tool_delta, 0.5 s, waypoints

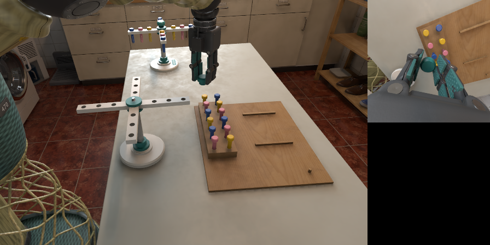R 54 383 731, 1 100 0, 84 -1 -54, 34. Base. Camera 573, -2 62 79, 100 2 0

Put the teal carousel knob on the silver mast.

R436474463500500432490 B500500500
